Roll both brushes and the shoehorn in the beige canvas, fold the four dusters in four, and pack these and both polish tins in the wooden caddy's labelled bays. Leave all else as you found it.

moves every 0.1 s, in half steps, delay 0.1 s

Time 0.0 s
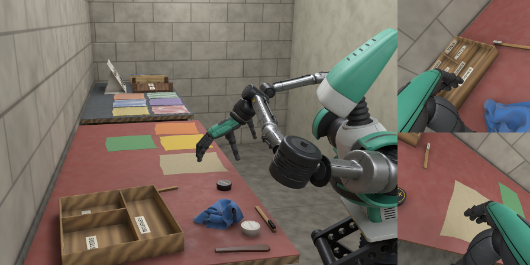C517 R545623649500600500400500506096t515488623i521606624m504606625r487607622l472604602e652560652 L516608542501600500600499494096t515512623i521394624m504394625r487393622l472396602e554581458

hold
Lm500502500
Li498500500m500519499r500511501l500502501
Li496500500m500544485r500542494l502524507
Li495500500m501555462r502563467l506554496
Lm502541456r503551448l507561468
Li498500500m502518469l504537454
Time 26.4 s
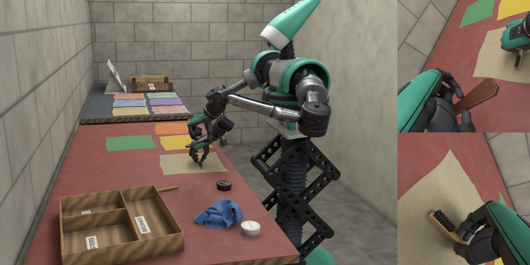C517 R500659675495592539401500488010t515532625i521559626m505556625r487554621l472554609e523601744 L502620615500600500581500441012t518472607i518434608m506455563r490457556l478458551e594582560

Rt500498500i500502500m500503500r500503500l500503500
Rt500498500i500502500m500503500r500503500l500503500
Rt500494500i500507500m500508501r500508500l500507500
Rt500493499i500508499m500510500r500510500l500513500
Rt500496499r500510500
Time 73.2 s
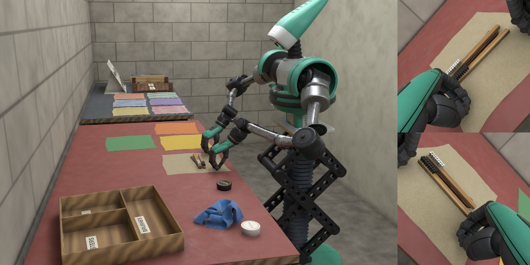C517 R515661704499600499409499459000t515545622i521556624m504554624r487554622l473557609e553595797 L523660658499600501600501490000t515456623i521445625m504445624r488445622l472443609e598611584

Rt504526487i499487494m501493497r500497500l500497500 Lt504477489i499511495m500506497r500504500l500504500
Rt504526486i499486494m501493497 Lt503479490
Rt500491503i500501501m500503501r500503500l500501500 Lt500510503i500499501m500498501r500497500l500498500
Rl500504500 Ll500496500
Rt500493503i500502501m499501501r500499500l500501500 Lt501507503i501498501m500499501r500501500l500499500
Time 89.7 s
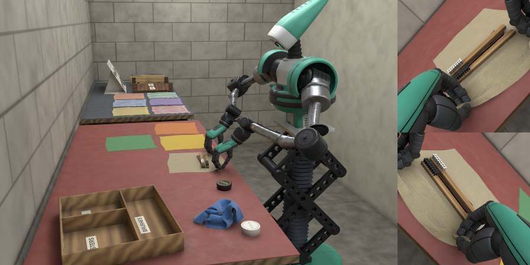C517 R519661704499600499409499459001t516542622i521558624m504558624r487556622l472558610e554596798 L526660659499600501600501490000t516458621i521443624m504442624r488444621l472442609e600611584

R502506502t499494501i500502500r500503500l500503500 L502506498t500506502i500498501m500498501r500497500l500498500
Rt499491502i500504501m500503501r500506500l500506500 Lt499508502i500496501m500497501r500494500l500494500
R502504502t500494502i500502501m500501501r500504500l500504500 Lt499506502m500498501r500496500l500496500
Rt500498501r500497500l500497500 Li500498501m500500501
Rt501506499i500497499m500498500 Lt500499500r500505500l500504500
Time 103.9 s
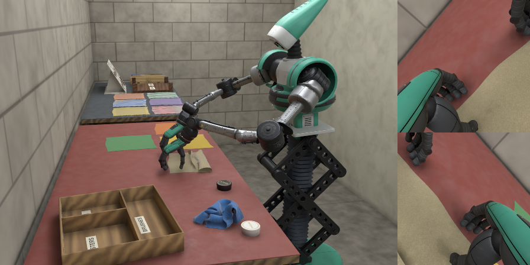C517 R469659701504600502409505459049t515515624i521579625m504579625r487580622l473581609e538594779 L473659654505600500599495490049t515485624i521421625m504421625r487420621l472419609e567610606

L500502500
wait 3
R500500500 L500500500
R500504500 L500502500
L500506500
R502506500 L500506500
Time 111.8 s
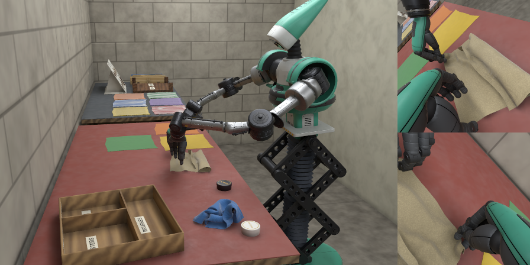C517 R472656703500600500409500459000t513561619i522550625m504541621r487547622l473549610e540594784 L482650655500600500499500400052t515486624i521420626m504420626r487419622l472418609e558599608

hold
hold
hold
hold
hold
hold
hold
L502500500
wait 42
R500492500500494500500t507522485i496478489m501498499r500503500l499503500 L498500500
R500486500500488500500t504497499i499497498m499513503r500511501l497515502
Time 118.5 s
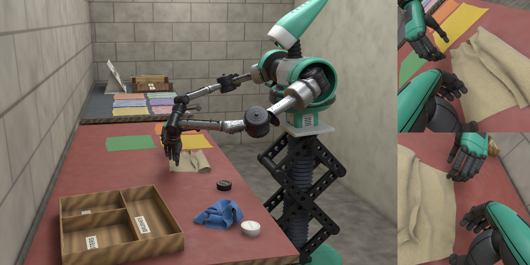C517 R471650703500600500464500407052t515513625i521580626m504580626r488581621l472583609e537589783 L476652655501600500509500400052t515486624i521420626m504420626r487419622l472418609e555598611

R498500500500470500500 L494502501500496500500
R498502502500470500500 L494502501500496500500
R498500502500470500500 L492502500498496502500
R500500502502470500500 L492502500498496502500
R500500500502472502500 L494500501500496500500
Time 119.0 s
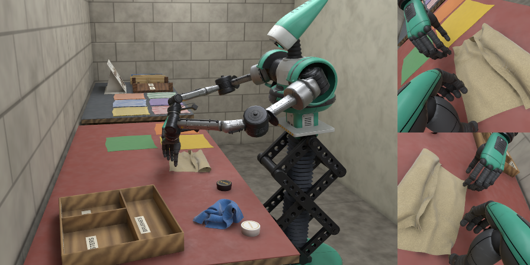C517 R471650703500600500492500400052t515513625i521580626m504580626r488581621l472583609e535590777 L474653655500600499513499401052t515486624i521420626m504420626r487419622l472418609e554597613

R498500500500472500500 L494500501500496500500
R498500502500474500500 L494500501500496500500
R500500500500480500500 L496500501
R500500500500486500500 L498500500500498500500
hold
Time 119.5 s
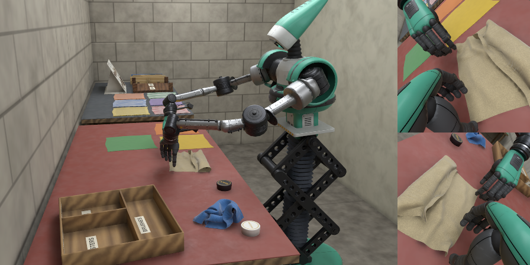C517 R470651703500600500515500401052t515513625i521580626m504580626r488581621l472583609e532590771 L472653655500600500516499401052t515486624i521420626m504420626r487419622l472418609e554597614

L500500500
hold
hold
R502502500 L500500500
R504506503 L500504498
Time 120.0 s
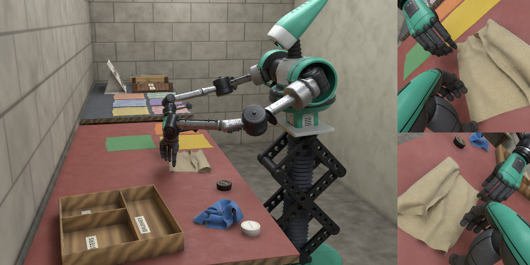C517 R470651703500600500516500401052t515513625i521580626m504580626r488581621l472583609e532590771 L472653655500600499516499401052t515486624i521420626m504420626r487419622l472418609e554597614

R505510503 L502506498
R507512504 L502510500
R509514504 L502510500
R509516504 L502510500502500500500
R507516504 L502512500
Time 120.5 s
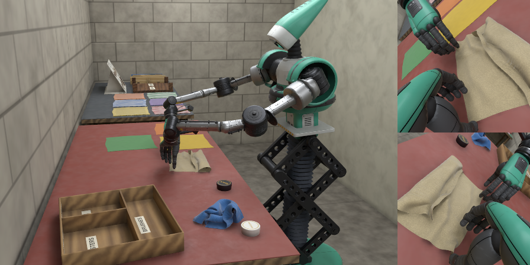C517 R472654704500600500516500401052t515513625i521580626m504580626r488581621l472583609e534592772 L472656655500600500516500401052t515486624i521420626m504420626r487419622l472418609e554598614

R505518503 L502512500
R504518501 L502512500
R502516500e496500497 L502510500
R500512500 L502506500
R500506500 L502504500
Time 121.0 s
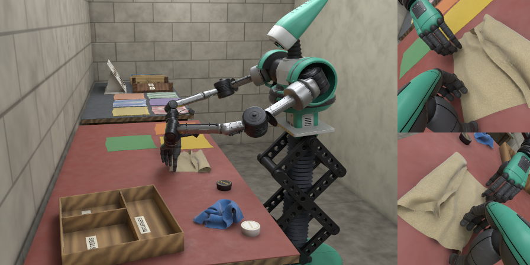C517 R473659705500600500516500401052t515513625i521580626m504580626r488581621l472583609e534593772 L473659655500600500516500401052t515486624i521420626m504420626r487419622l472418609e554599615

hold
R500500500
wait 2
L500500500
R502502500 L500502500
R502506500 L500504500
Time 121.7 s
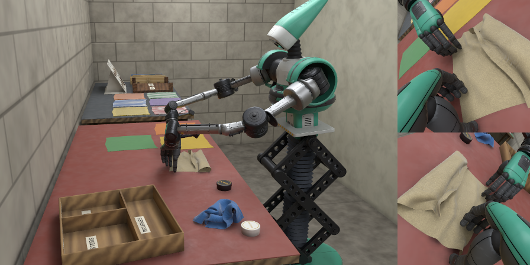C517 R473659705500600500516500401052t515513625i521580626m504580626r488581621l472583609e534593772 L473659655500600500516500401052t515486624i521420626m504420626r487419622l472418609e554599615

R500506500 L500506500
R500506500 L502508500
R500506500
R500508500
Rm500501500
L500508500
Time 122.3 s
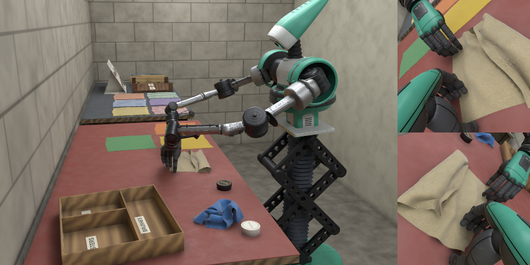C517 R473660705499600500516500401052t515513624i521580626m504580625r488581621l472583609e534594771 L473660655500600501516501401051t515486624i521420626m504420625r487419622l472418609e554599616

Li500500499
Rt499500500
Rt500503500i500497500m500498500r500497500l500497500 Lt500497500i500503500m500502500r500503500l500503500
Rt500506500m500499500r500494500l500494500 L500508500t500493500m500501500r500506500l500506500
R500506498t501516498i500492499m500496499l500494500 L500508502t501485499i500506500m500503500r500506500
R501506496t502526495i500487498m500494499r500496500 L499508504t502478496i500510499m500505499r500504500
R500506492t502526494i500486498m500492499r500496500l500497500 L499508504t502475494i500514498m500508499r500503500l500503500
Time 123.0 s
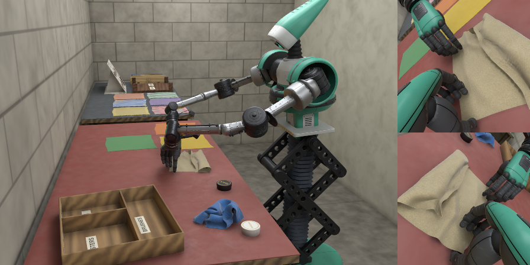C517 R473661704500600500516500401033t516527623i521574625m504576624r488575621l472577609e534594771 L473660656500600501516501401034t516474623i521425625m504424625r487425622l472423609e554599616

R499506494t501518495i500487498m500492499r500494500l500495500 L500508502t501481495i500514498m500508499r500505500l500505500
R501506496t500510497i500488498m500492499r500493500l500493500 L500508502t501488497i499512498m500508499r500506500l500506500
Rt500504500m500493500r500493500l500492500 Lt500495499i499510498m500506499r500507500l500507500
R500506498m500494500r500494500l500494500 L500508500t500500501m500505500r500507500l500506500
R501506496502500498500t499498502i500499500m500495500r500495500l500495500 L500506500t499505503i500504500m500502501l500505500
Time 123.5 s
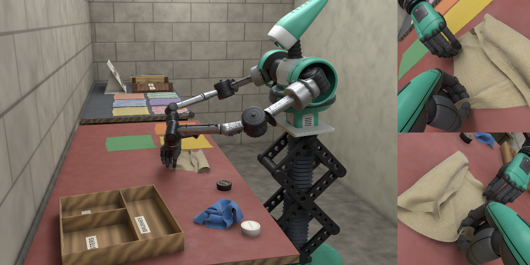C517 R473661703500600499516499401004t517545619i521559623m504567624r488566621l472567609e534594770 L473660658500600501516501401004t517455619i520437623m504435623r487434622l472432609e554599617

R501506496i500499501m500496500r500496500l500496500 L500508502t499503502i500503500m500502501r500504500l500504500
R500508498t499497502r500496500l500496500 L500508502i500503500r500503500l500503500
R500508498t500500501i500498500m500497500 L500508502t500499500i500503500m500502500r500503500l500503500
R500508498t501505498i500496499m500496500r500497500l500497500 L500508502t500497499i500504500m500502500r500503500l500503500
R501508496t501508497i500496499m500496500 L500508502t500494498i500504499m500502500
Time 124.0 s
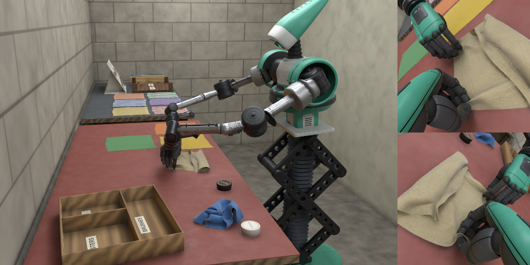C517 R474661701500600500516500401002t516542621i521557623m504562623r488560621l472562609e533594769 L473660659500600501516501401002t516457621i520442623m504439623r487439622l472438609e553599618

R501508496t501511495i499494498m500495499r500498500 L500508502t501489495i500507498m500504499r500502500l501502500
R501508496t502512495i499494498l501499500 L499508504t501488495i500507498
R501508496i499493498m500496499r500498500l501498500 L499508506t501488495
R501508496t502512495 Lt501487495i500508498m501503500r500501500l500501500
R501508494t502513495i500492498r500498500l500498500 L499508504m501504500r500502500l500502500
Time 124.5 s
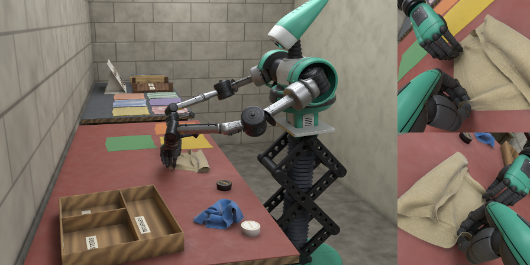C517 R474661700500600500516500401000t515543620i520556623m504556622r488557621l473559609e533595769 L472660660500600501516501401000t516457621i521442623m504441623r487442622l473440609e553599619

R500508492i500492498m501498501 L499510504t501486494i500509497
Rl500499500 L499510506t501485494m500504499r500502500l500502500
R501508494t502514494i500491497m500498500r500498500l500498500 Li499510497
Rt502515494i499490497m500497499 L500508502m500504499
Rr500498500l500498500 Lt501484493m500505498r500501500l500501500
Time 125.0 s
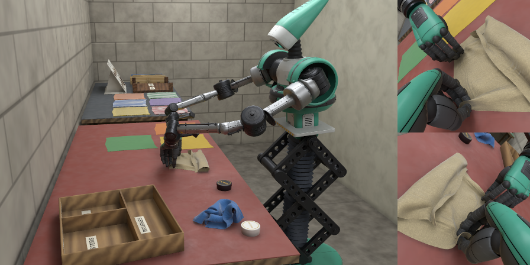C517 R474661699500600500516500401000t515544621i521556624m504555623r488555622l473557609e533595768 L472660661500600501516501401000t516457621i520443624m504442624r487444622l473442609e553599619

Li500511496r500502500
R500508500t503516493i500489496m500497499r500499500l500499500 Ll500501500
Rr500499500l500499500
Ll500501500
R500508500t502517493r500499500l500499500
Rm500497499
Lm500505498
Ri499488496m500496499r500499500l500499500
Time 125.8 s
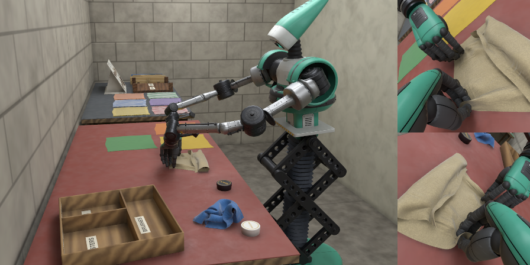C517 R474661699500600500516500401000t515544622i521556624m504555624r488553621l472554609e533595768 L472660661500600501516501401000t517457622i521443624m504442624r487446622l472444609e553599619

Lt501483493
R502504500500500502500t502517492 L502504500498500502500
R502498500501500504500t502518492m501496498r500499500l500499500 L504498499497500504500
R502490500501500506500i498488495 L506490499499500506500i499512495m501505498r500501500l500501500
R504482499498500510500 L510480500498500510500t501483492
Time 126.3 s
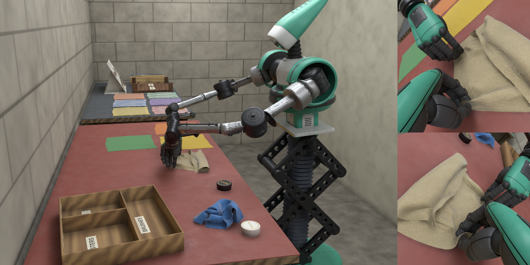C517 R474660699497600500516501401000t515545622i522556625m505554624r488551622l472553609e534594770 L473659661497600500516500401000t517456622i521442625m504443624r487446622l472444609e555601616

R506476499498500512500m500495498 L515472499498500512500
R508474500498500512500i499487495 L516470499498500512500
R508474500498500512500 L516472501498500510500
R510476500498500512500 L516476501498500510500
R512478500498500512500t503518492r500499500 L518476502498500512500
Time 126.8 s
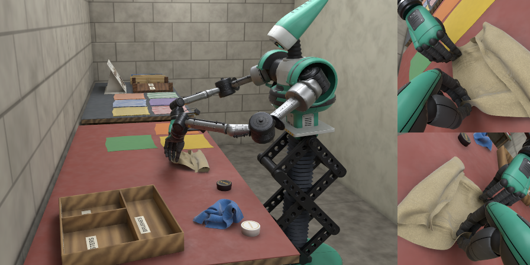C517 R476653699486599498516500401000t514545622i521556625m504554624r488551622l472553609e536593778 L476652661487599497516500401000t517456622i521442625m504443624r487447622l472445609e561603607

R516478501498500512500 L520478500498500512500
R518480500497500514500l500499500 L522478500498502512500
R518482500497500514500i499486495 L524478501498502512500
R520482502498500512500 L524480503500500512500
R522482502498500512500 L524482503500500512500
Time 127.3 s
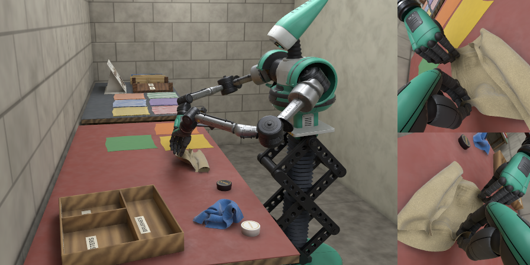C517 R480648699474596496516500401000t514545622i520556626m504554624r488550622l472552609e540591786 L482646662475597496516500401000t517456622i521442625m504443624r487447622l472445609e568605599

R522486500497498514500m500495498r500499500 L526482501498500512500
R522486500497498514500t503519491 L528484502497500514500
R524488503498500512500i500485494e515486526 L528486504497500514500
R526490503500500512500m501495498 L530488504498500512500
R526492503499500514500 L530490504498500512500
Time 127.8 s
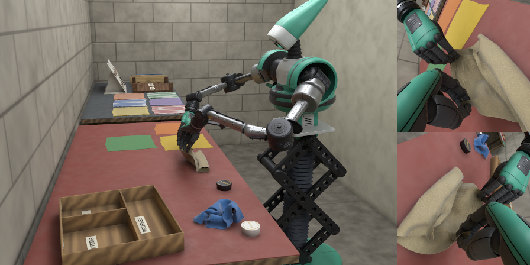C517 R486644699462592494517501401000t515545622i522555626m504554624r488549622l472552609e545588793 L489641662463593494516500401000t517456622i521442625m504443624r487447622l472445609e575605592

R528494502497500514500l500499500 L530494502497500514500
R528496504497500514500 L530494504497500514500
R528498504497500514500 L532496504497502514500
R526500503497500514500 L532498504497502514500
R528502504497500514500 L532502504497500516500
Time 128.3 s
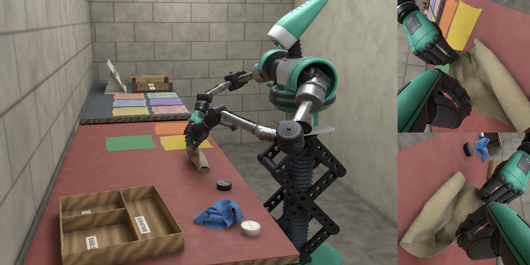C517 R493643700450586492516500401000t515546622i522555626m504554624r488549622l472551609e550587799 L497640663451587492516500401000t517456622i521442625m504443624r487447622l472445609e584606587

R528504504497500514500 L532506504497500514500
R526506503498500512500 L532508504497500514500
R525508505498500512500 L529510506497500514500
R526508503498500512500 L529512506498500512500
R524510505500500512500 L528514504498500512500
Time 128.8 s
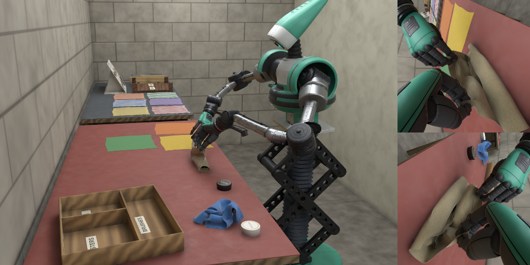C517 R500644701440579490516500401000t515546622i522555626m504554624r488549622l472551609e556588804 L505642664440579490516499401000t517456622i521442625m504444624r487447622l472445609e593607583

R522510504498500512500 L524512503498500512500
R516508503498500510500 L520510504498502510500
R512504500499500506500 L514506503499502506500
hold
L502500500
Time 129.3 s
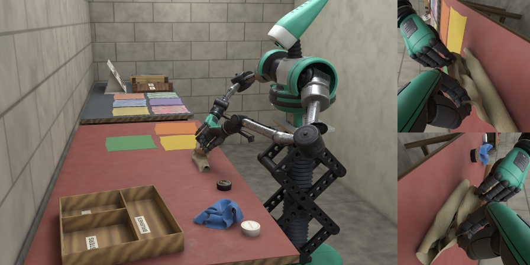C517 R503646701434575489516500401000t515546622i522555626m504554624r488549622l472551609e560590806 L509644665434575489516500401000t517456622i521442625m504443624r487447622l472445609e598608582

L500500500
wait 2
R502500500500500502500 L500500500500500502500
R504502501499500504500 L504502501499500504500
R506504501499500506500 L508504502499500506500
R508506502498500508500 L508506502498498508500
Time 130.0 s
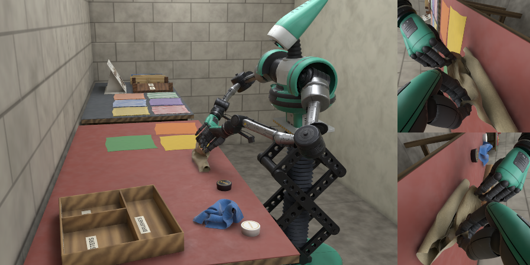C517 R504646701433573489516500401000t515546622i522555626m504554624r488549622l472551609e561590806 L510644665433573489516499401000t517456622i521442625m504443624r487447622l472445609e599609582

R510506502498500510500 L510506500500498510500
R510506502500500510500 L512508502500500510500
R510506502500500510500 L512508502498500510500
R510506502498500510500 L510508502498500510500
R510506502498500510500 L510506502498500510500
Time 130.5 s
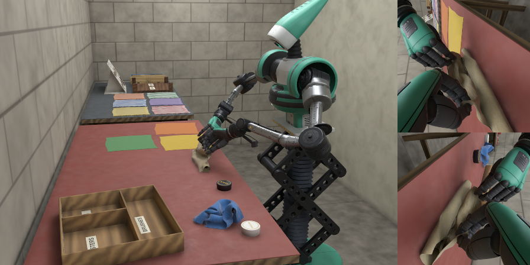C517 R506648702427567488517501401000t515546622i522555626m504554624r488549622l472551609e565593807 L512646665427567488517500401000t517456622i521442625m504443624r487447622l472445609e605611583

R510506502498500510500 L510508500498500510500
R510506500498500510500 L510508502498500510500
R510508500498502510500e512508502 L510508502498500510500
R508508502498502510500e510508502 L510508502498500510500
R508508502498500508500e514510503 L510508502498500510500e516504501
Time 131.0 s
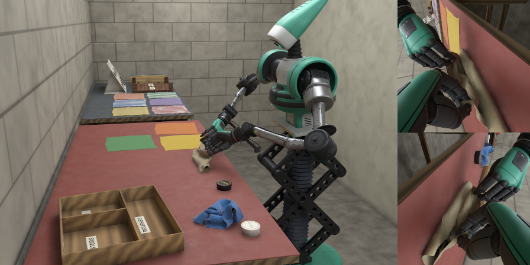C517 R508649702421560487516500401000t515546622i522555626m504554624r488549622l472551609e569595808 L514648665421560487517500401000t517456622i521442625m504443624r487447622l472445609e610613584

R508508502498500508500m500494498e518514502 L508510502498500508500e514504503
R508508502500500510500 L508508502498500508500
R508508502500500510500 L508510502498500508500
R508508502498500508500 L508510502500500510500
R508510502498500508500 L506510501498500510500
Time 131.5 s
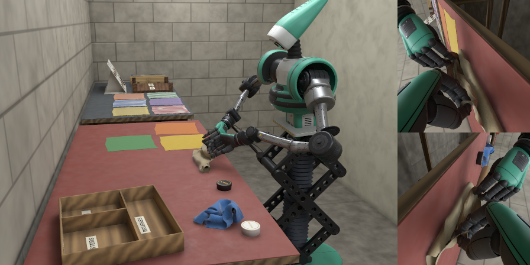C517 R510651702416553487516501401000t515546622i522555626m504553625r488549622l472551609e574599808 L516650666416553486517500401000t517456622i521442625m504443624r487447622l472445609e615615585

R506510501498500510500 L508510502498500508500
R508510502498500510500 L508510502498500508500
R508510502498500508500 L508512502498500510500
R506510499498500508500 L506510501498500510500
R506510501498500510500 L508510502498500508500
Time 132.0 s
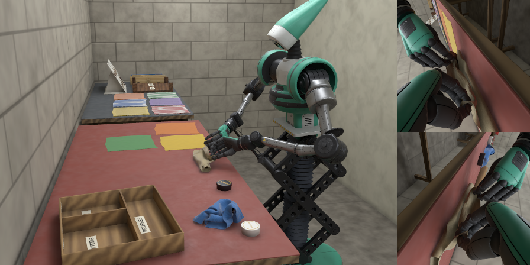C517 R512654702412546486516500401000t515546622i522555626m504553625r488549622l472551609e580604807 L518653666412545485517500401000t517456622i521442625m504443624r487447622l472445609e622618589

R505510503498500508500 L506510501498500508500
R506508501499500506500 L506510501499500506500
R504504501501500504500 L504506501499500504500
hold
hold
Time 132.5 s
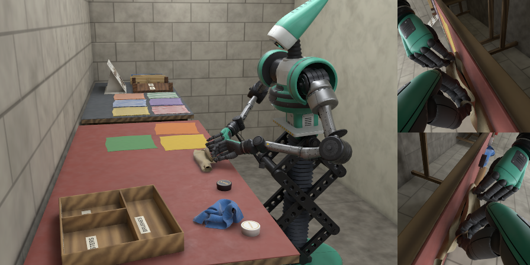C517 R513656703410541485516501401000t515546622i522555626m504553625r488549622l472551609e584606806 L519655666410540485517500401000t517456622i521442625m504443624r487447622l472445609e626620592

L500500498
R502500502t502511495i498490496m500498498r500503501l500503501 Lt500489495i500509497m500502499r500497500l500497501
R501500504t500495500i499503499m500508500r499512501l499510501 L502498498t499505500i500499499m500494500r500490500l500491501
R503500505t500480502i499513499m500515500r500516500l500516500 L505498497t498518502i500490500m500488501r500489500l500486500
R503500505t500476503i500514500m500516501r500519500l501518500 L505500495t498521503i500487501m500487501r500487500l500491500
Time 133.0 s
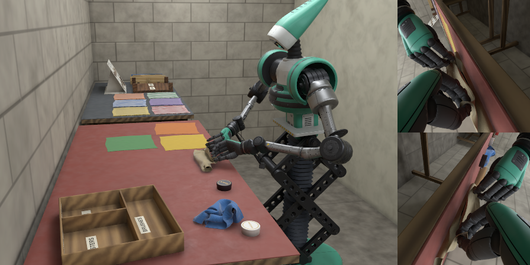C517 R514656703410541485516501401004t515541622i521559625m504560624r487559622l471560610e585606807 L520655666410540485517500401007t516461622i521440624m504438624r487439622l472437610e626619591

R503498505i500512500r500512499l501512499 L503500495t499517502r500490500l501492499
R501498506t500492500i500505500l501507499 L503498496t500507501i500496501r500494500l500494500
R501500506t500498500m500501500 L505498497
R503500505l500501500 L505500495l500498500
R503500505 L503500495
